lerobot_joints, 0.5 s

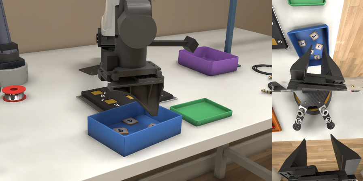R joints 0 27 73 82 88 -2, 398 -295 116, -3 4 -100, -4 100 4, 75. L joints 35 46 54 79 91 -76, 456 75 59, 1 0 -100, 93 -36 1, 33. Camera 943 -424 354, -68 64 -35, 68 74 3
{"right_j1.pos": 0.1, "right_j2.pos": 26.7, "right_j3.pos": 73.1, "right_j4.pos": 82.2, "right_j5.pos": 87.8, "right_j6.pos": -2.2, "right_grip.pos": 100, "left_j1.pos": 35.2, "left_j2.pos": 46.2, "left_j3.pos": 54.0, "left_j4.pos": 79.4, "left_j5.pos": 90.5, "left_j6.pos": -76.2, "left_grip.pos": 43}

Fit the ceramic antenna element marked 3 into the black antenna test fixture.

{"right_j1.pos": 0.1, "right_j2.pos": 26.7, "right_j3.pos": 73.1, "right_j4.pos": 82.2, "right_j5.pos": 87.8, "right_j6.pos": -2.2, "right_grip.pos": 100, "left_j1.pos": 36.3, "left_j2.pos": 47.8, "left_j3.pos": 51.8, "left_j4.pos": 80.1, "left_j5.pos": 90.2, "left_j6.pos": -83.0, "left_grip.pos": 43}
